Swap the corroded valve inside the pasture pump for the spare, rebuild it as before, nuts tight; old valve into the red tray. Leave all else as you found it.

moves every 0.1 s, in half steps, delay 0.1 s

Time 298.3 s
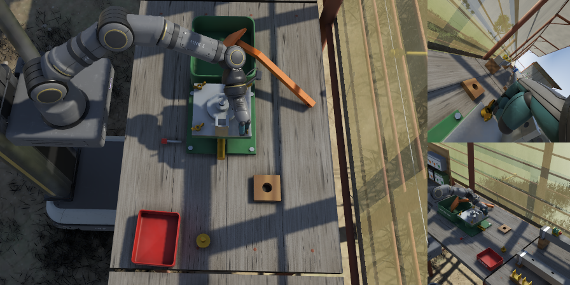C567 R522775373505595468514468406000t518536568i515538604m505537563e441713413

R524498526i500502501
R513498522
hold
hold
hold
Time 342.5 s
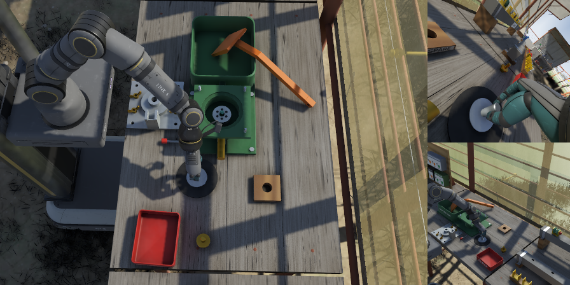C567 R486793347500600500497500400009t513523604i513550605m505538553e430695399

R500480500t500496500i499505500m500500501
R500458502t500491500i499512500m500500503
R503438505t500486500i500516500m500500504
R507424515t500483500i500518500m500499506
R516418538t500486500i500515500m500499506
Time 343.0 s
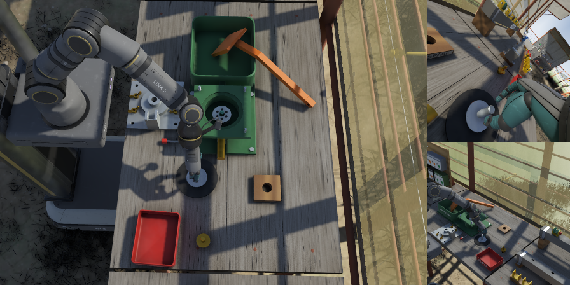C567 R486788348500600500497500400027t513512605i513564605m505538556e427693398

R528416566t500493500
R540430594m500500503
R548448613
R553470626
R556482631
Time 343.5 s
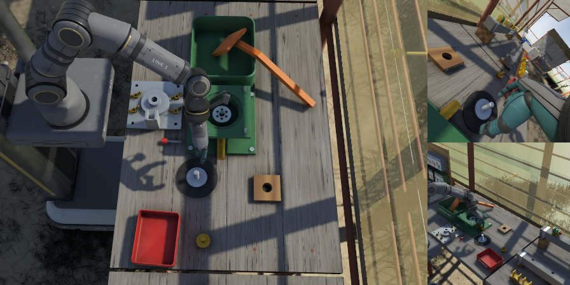C567 R493774365500600500497500400042t513502605i512576605m505537562e423690403

R556490635
R556498633
R550520622
R542544606
R529568574
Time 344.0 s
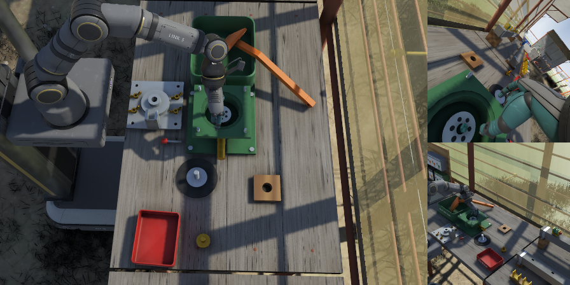C567 R502774387500600500497500400042t513502605i512576605m505537562e427695410

R517580541
R508576517
R501564504
R500540500
R500522498
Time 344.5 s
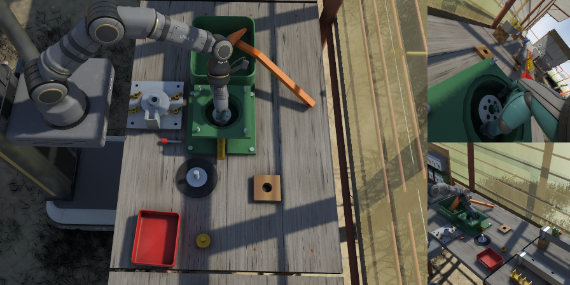C567 R505788394500600500497500400042t513502605i512576605m505537562e434704414

hold
hold
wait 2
Rt500505500i500496500
hold
Ri500496500
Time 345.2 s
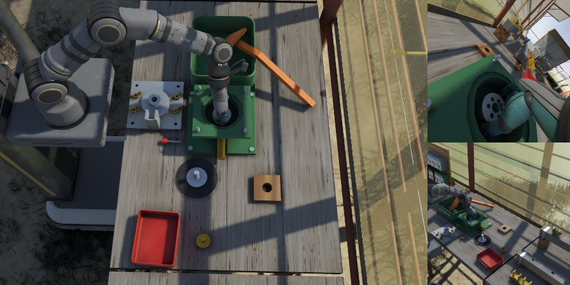C567 R505789394500600500497500400039t513504605i512574605m505537562e435704415

Rt500499500i500501500
Rt500504500i500496500
Rt501510500i501490500m500500497
Rt501514499i501486499
hold
R500494498t501515499i501486499m500500497
R500482498
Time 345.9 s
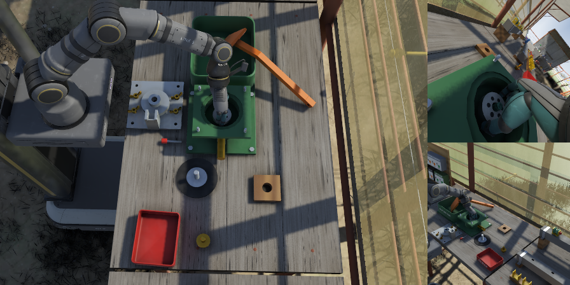C567 R505789394500600500497500400035t513506604i513571605m506537559e435704415

R500464498m500500497
R500444498m500500497
R501428494
R503416485
R512420459m500500498
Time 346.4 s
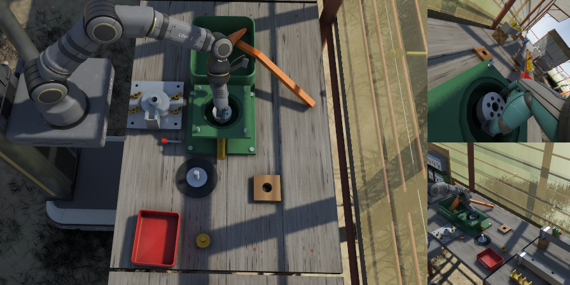C567 R505782394500600500497500400035t513506604i513571605m506537555e433701414

R523438422e500488461
R530464390
R536482368
R538498359
R538512357
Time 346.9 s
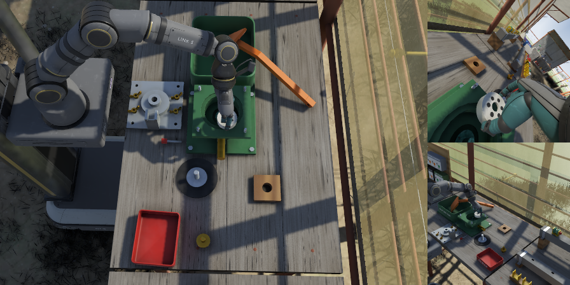C567 R510771378500600500497500400035t513506604i513571605m506537553e434701405

R535538370
R529574394
R522604420
R516618440
R511612455
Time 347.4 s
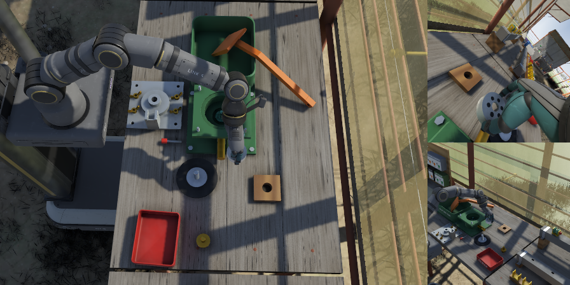C567 R516782356499600500497500400035t513506604i513571605m506537553e442711397

R507592472
R503570483
R501552494
R500536498
hold
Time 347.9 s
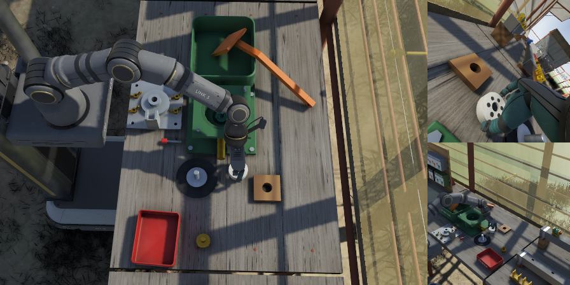C567 R517798352500600500497500400035t513506604i513571605m506537553e446719396

hold
hold
hold
hold
R500500498t500507500i501493500
R500502498t500501500i500499500
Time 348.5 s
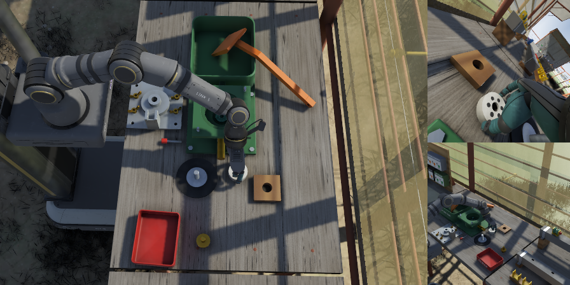C567 R517800352500600500497500400035t513506604i513571605m506537553e446720396

Rt500499500i500501500
Rt500498500i500501500
Rt500498500i500502500
R500496500t500498500i500503500
R500482500t500497500i500504500
R500466500m500500503
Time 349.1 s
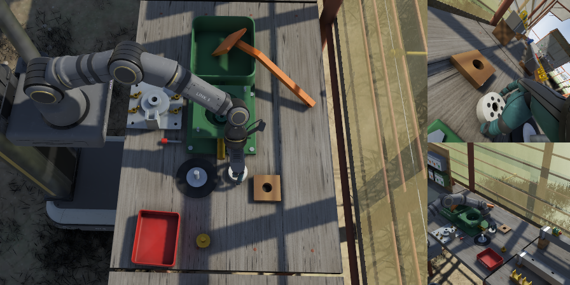C567 R517800352500600500497500400041t513502604i513576605m506537553e446720396

R500456500m500500505
R500454500m500500505
R500466500m500500505
Rm500500504
Rm500500503
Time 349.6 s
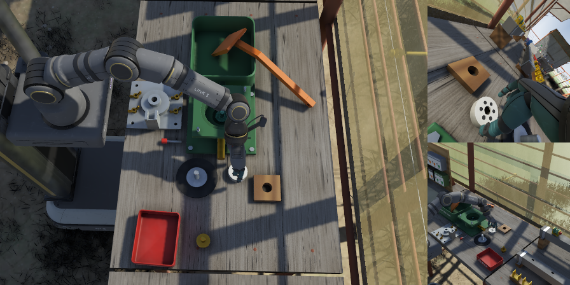C567 R517793352500600500497500400044t513501604i513577605m506537560e445716396

hold
R500498498
hold
R500496500t500503500i500497500
R499480504t500508500i500492500
R497460513500502500500t500512500i500488500
R493432524500504500500t500511500i500488500
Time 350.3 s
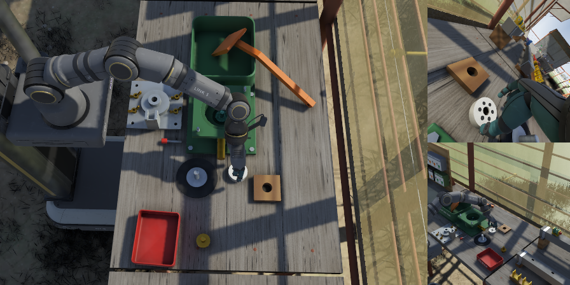C567 R517791352500600500497500400036t513505604i513572605m506537562e444715396

R488414539500506500500t500510500i500488500
R480418563500506500500t500509500i500495500
R473434589500506500500t500504500i500497500
R467458609500506500500i501494499
R466476621500506500500i500497500e468462545
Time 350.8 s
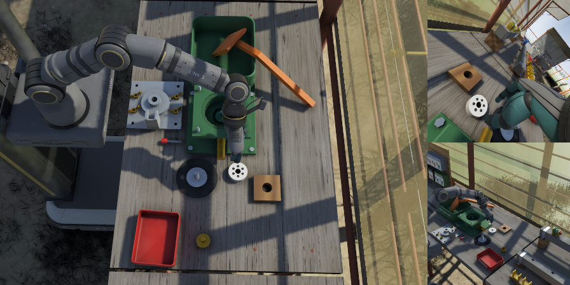C567 R515779360500600500494500400018t513518605i513560605m506537562e440707400

R463486626500506500500t500501500i500498500
R463492626500506502500t500507499i500495499m500500499
R464504622500506502500t500501500i500499500m500500501
R468518611500506502500t500501500i500502500
R478538580
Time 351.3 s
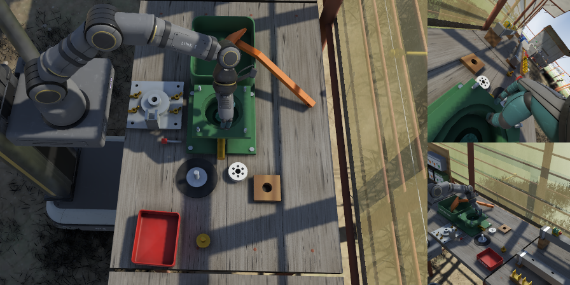C567 R507776386500600500490500400012t513521604i513555605m506536562e434701411

R487554546
R494558520
R497552507
R498536502
hold
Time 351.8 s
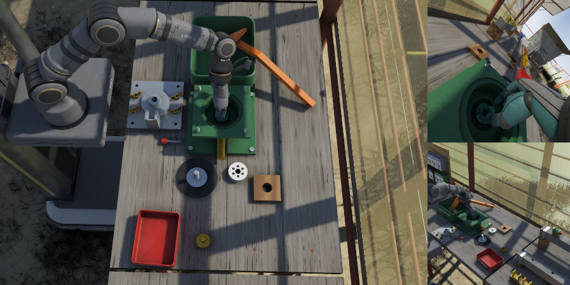C567 R505784394500600500489500401014t513521604i513558605m506537563e435704414

R500508498
hold
hold
hold
Rt500503500i500498500
Rt500505500i500496500
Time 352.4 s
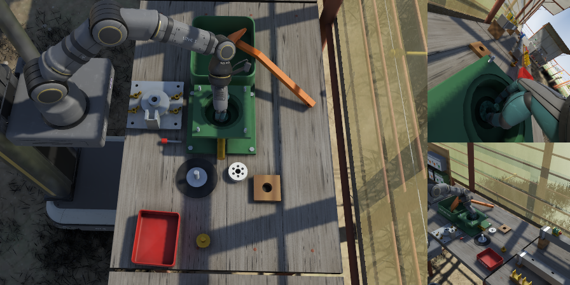C567 R505787394500600500489500401014t513521604i513558605m506537563e435705414

hold
Rt500504500i500496500
Rt500504500i500496500
Rt500504500i500496500
Rt500499500i500496500
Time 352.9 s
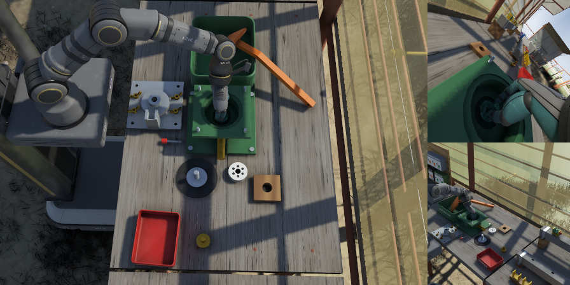C567 R505787394500600500489500401005t513526605i513552605m506537563e435705414

Ri500496500
hold
Rt501506499i501497499m500500499
Rt501510497i501494497m500500497
Rt500507499i500497499
Ri500496499m500500497
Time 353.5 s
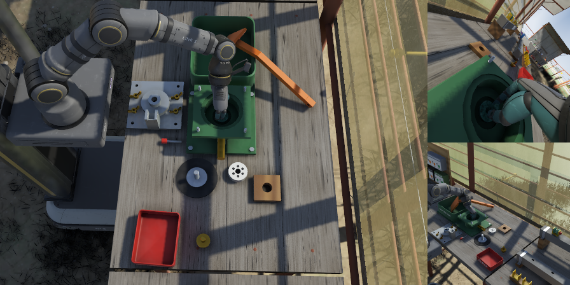C567 R505787394500600500489500401003t513528604i513549605m506537561e435705414

R500488498i501495499m500500497
R500474498
R499452496m500500497
R496430491t501506498i501494498
R485412468500502500500t501507498i501493498
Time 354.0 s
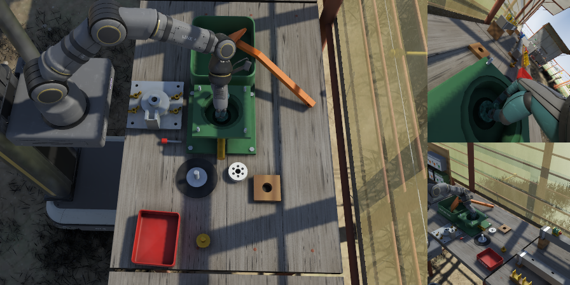C567 R505783394500600500489500401003t512527605i514549605m506537557e434702414

R469402439t501508498i501492498m500500498
R455410409500504500500t501509498i501491497
R444424389t501510497i501490496m500501498
R437450374500504500500t502512497i502489496
R432472367t502512496m500501498
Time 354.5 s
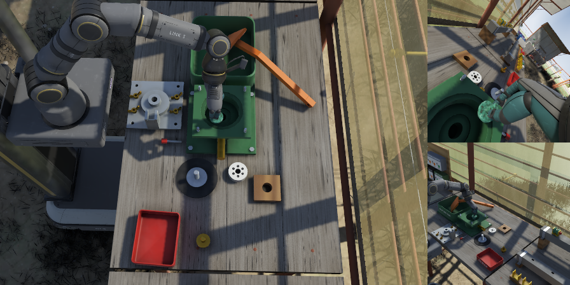C567 R498767381500600500487500401003t512528605i513548605m506538554e424692407

R429494364500504500500
R429510362
R431520363500504500500
R431528363
R431530363500504500500
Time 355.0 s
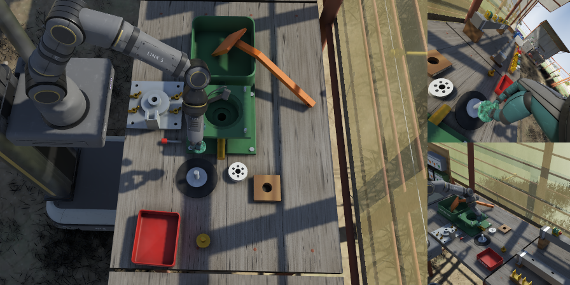C567 R485767355500600500485500401002t513528605i514549606m506538553e418687400

R429532364498504500500
R429532364498504500500
R429534364498504500500
R431534365500504500500
R431534363
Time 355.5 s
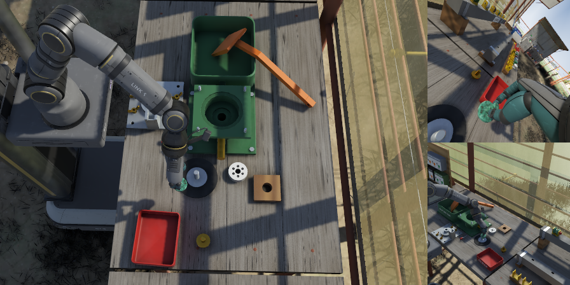C567 R474773332500600500483500401002t513528605i514549606m506538553e417687394

R432532367500504500500
R433530371
R443528391
R456526417
R473518448
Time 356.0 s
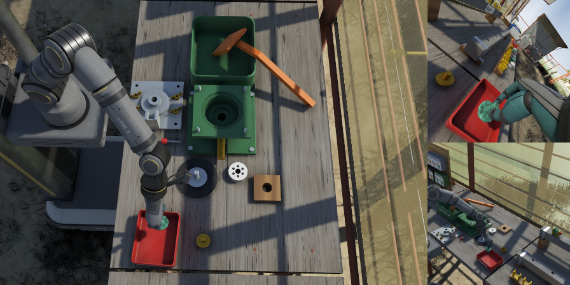C567 R460780305500600500480500402002t513528604i514549606m506538553e421691383

hold
hold
hold
hold
R500500500500502500500
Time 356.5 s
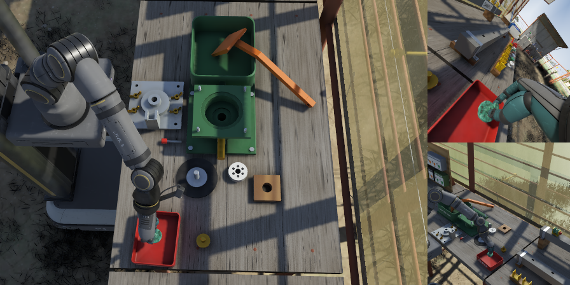C567 R458781301500600500481500402002t513528604i514549606m506538553e422692381

hold
hold
R502516500
R502534500e512514489
R502548500
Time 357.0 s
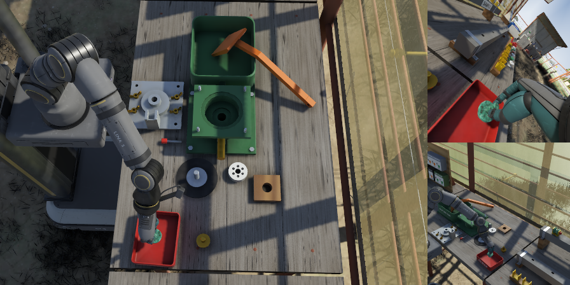C567 R458783301500600500480500402002t513528604i514549606m506538553e423693381

R500554500
R500548500
R500540500
R500524500
hold
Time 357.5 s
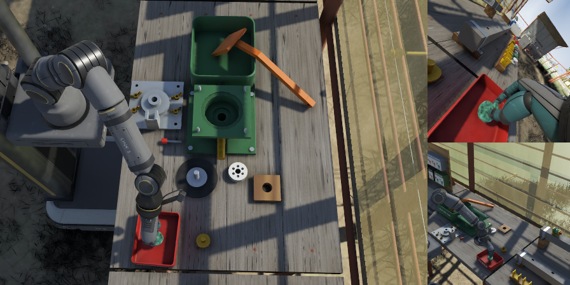C567 R458792301500600500480500402002t513528604i514549606m506538553e427697379

R500504500
Rt503511497
hold
hold
hold
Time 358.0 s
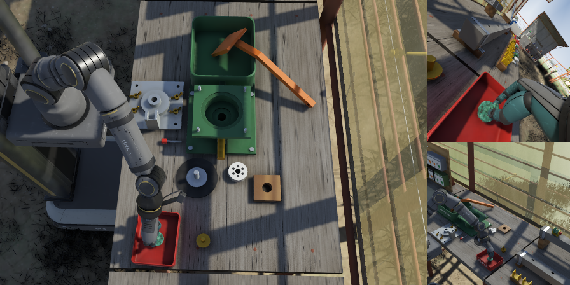C567 R458793301500600500480500402003t514528605i514549605m506538553e427697379

hold
R500500500
hold
hold
R500502500t501506498i501494498
Rt499500500i500500501
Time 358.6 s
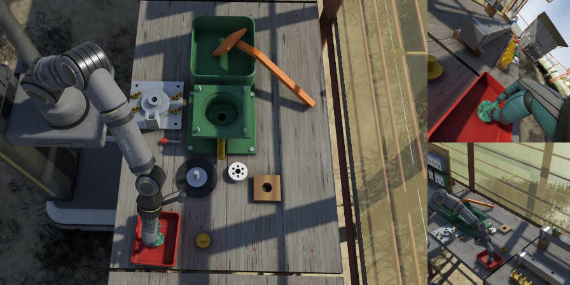C567 R458793301500600500480500402003t514528605i514549605m506538553e427697379

R500504500t500499500i500501500
Rt500499500i500502500
R500502500t501498500i500502499
R500498500t500497500i499503500
R502480502t500492500i499508500m500499504
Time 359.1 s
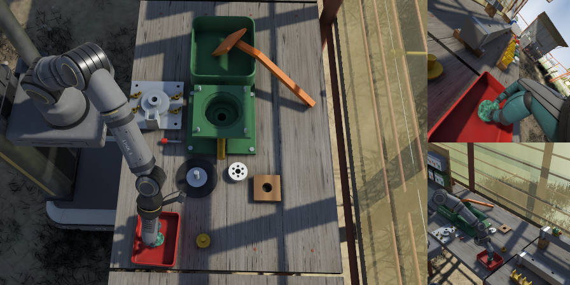C567 R458793301500600500480500402007t514525605i514551606m506538553e427697379

R510464500500498500500t499491500i499511500m500498506
R540460498500494500500m500499504
R574468495500488500500m499500505
R607482494500484500500m499500504
R625492495500480500500m500500504
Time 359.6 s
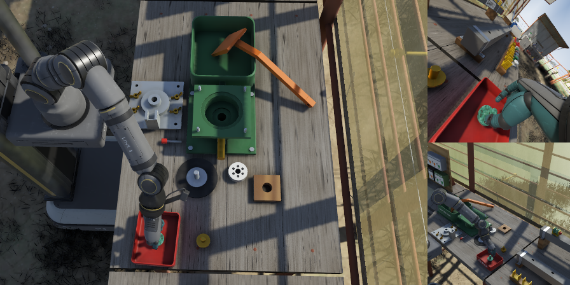C567 R464788300500600500483500401020t513516605i513562606m505537559e427698378

R630496496500480500500
R625498495500480500500
R603504495500484500500
R577510496500488498500
R547510499
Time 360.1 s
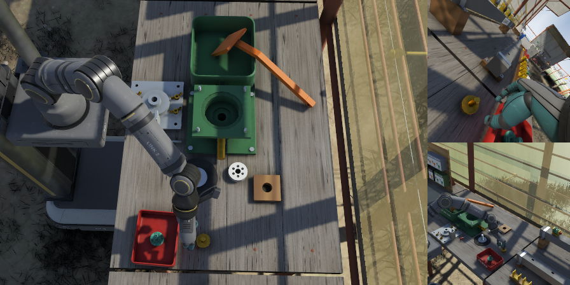C567 R487788299499600500495500400021t513516605i513563606m505537562e434708374

hold
hold
hold
hold
hold
R500510500t500505500i500496500
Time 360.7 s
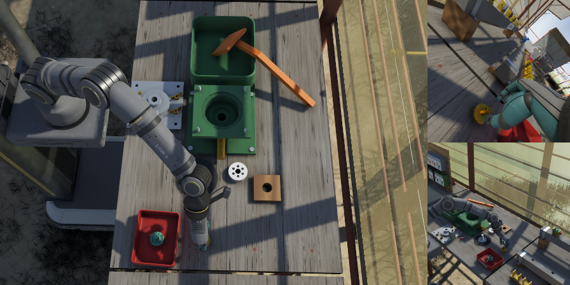C567 R491789299500600500497500400021t513516605i513563606m505537562e435709373

R500520500t500507500i500494500
R500530500i500494500
R502532500t500506500i500494500
R500524500t500505500i500494500
Rt500506500i500494500
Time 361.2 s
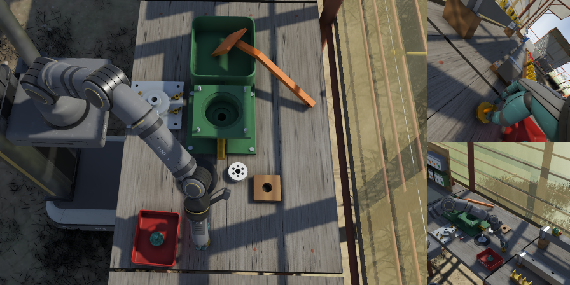C567 R491794299500600500497500400008t513525605i513554606m506537562e437712373

Rt500506500i501493500
Rt500501500i501493500
R500500500t500502499i501495499
Rt500507498i500495498
Rt501512496i501492496m500500498
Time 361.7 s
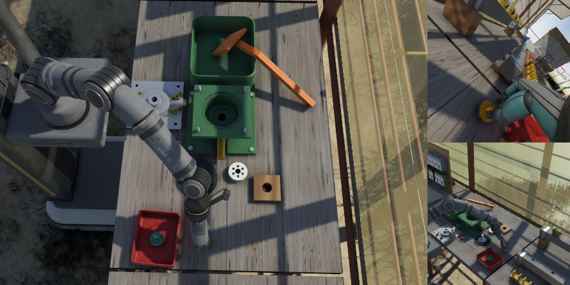C567 R491794299500600500497500400003t513527605i513549606m506537562e437712373

Rt501515496i501489496m500500497
Rt501513496i502489496
Rm500500497
hold
R500496500m500500497
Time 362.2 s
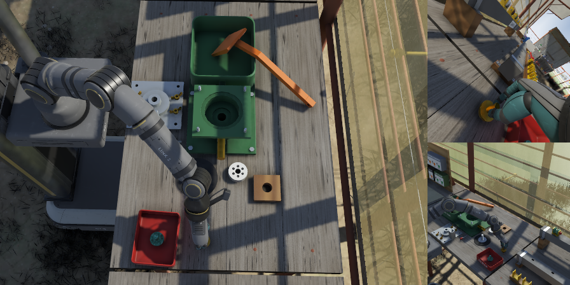C567 R491794299500600500497500400001t513529605i513549606m506537558e437712373

R502484500
R501468504
R506452531m500500498
R509446565
R515444603
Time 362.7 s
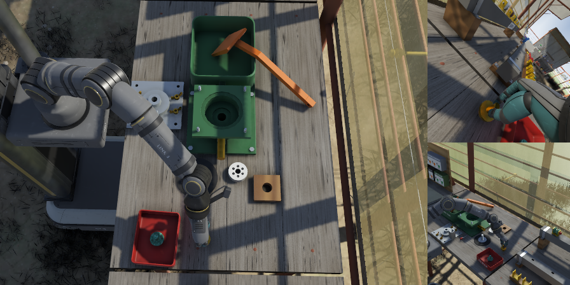C567 R492789303501600500497500400001t513529605i513549606m506537555e436708376

R518448627t502512496m500500498e480442570
R519452641
R522454647
R520454649
R522454649500500502500
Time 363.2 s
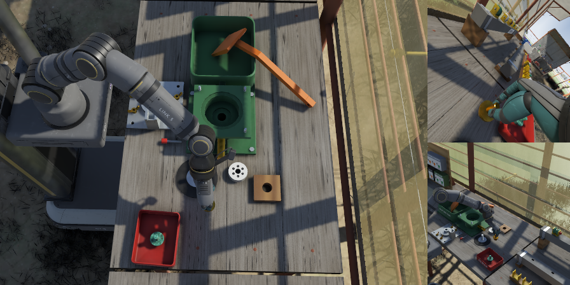C567 R495780328501600500497500400001t513529605i513549606m506537553e432698389

R520454649
R520456649
R520456649
R523458650
R523464650
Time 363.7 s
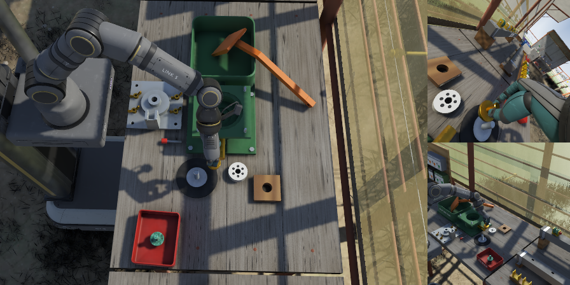C567 R499771357500600499497499400001t513529605i513549606m506537553e427694401

R523474652
R521484653
R521494651
R519518633
R515542611
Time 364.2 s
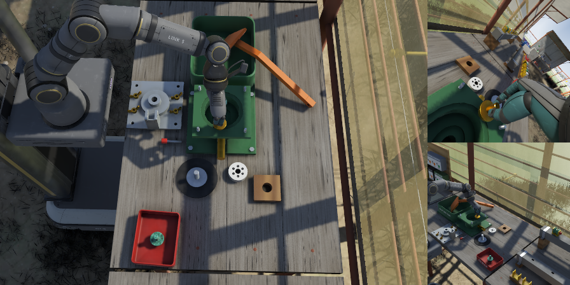C567 R503768383500600499497499400001t513529605i513549606m506537553e427694408

R511560571
R506562540
R503554514
R501544504
R498530500
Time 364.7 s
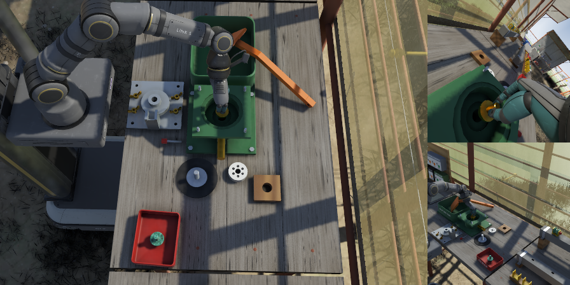C567 R505779394500600500497500400001t513529605i513549606m506537553e432701414

hold
hold
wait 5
R499496496
hold
hold
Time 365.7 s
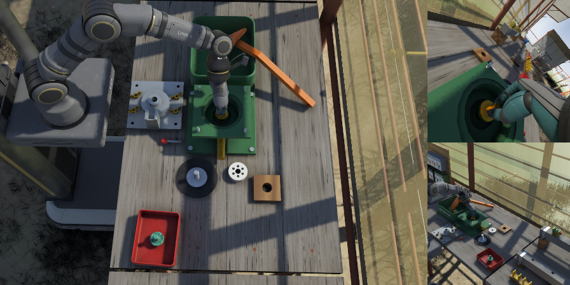C567 R505782394500600500497500400001t513529605i513549606m506537553e432701414

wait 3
R500498500
R500500502
R500504502
R500508502
R500510500
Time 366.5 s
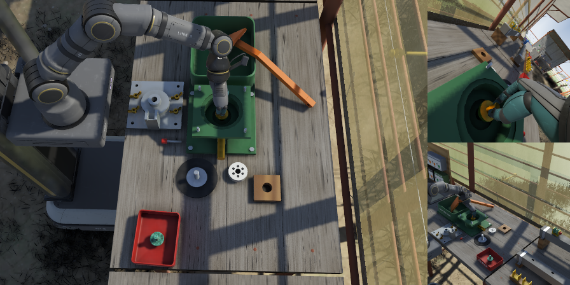C567 R505782395500600500497500400001t513529605i513549606m506537553e432701414

R500510498e505504493
R500512498
R500512498
R500512498
R500512498
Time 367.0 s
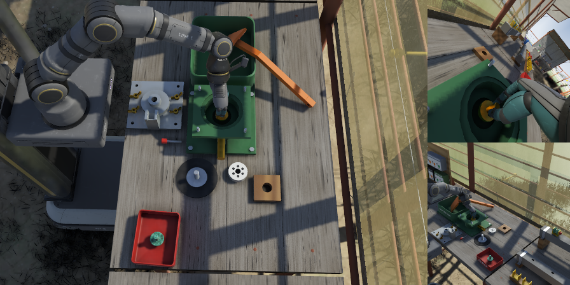C567 R505784395500600500497500400001t513529605i513549606m506537553e433702414

R500512498
R500512498
hold
hold
hold
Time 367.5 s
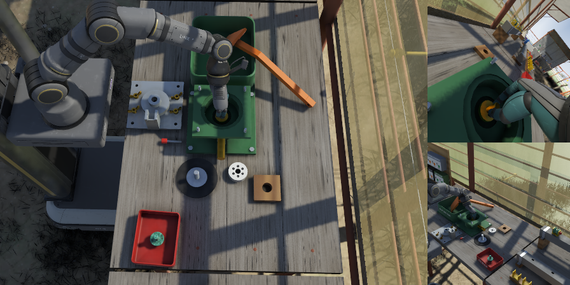C567 R505787395500600500497500400001t513529605i513549606m506537553e434703414

hold
R500502500t501509497i501491497m500501500
Rt500503499i500497499m500501500
Rt500499500i500501500m500499500
Rt500499500i500501500m500499500
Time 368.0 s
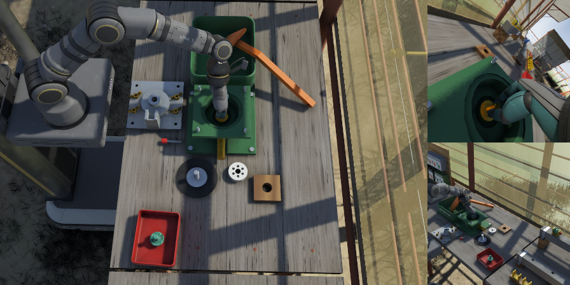C567 R505787395500600500497500400003t513528605i513550606m506537553e434703414

Rt500498500i500502500
R500498498t500498500i500502500
R500488498t500495500i500506500m500500501
R500476498t500490500i500510500m500500502
R501464496t500486500i500514500m500500506
R503458493t500483500i500516500m499500507
R505456485t500482500i500517500
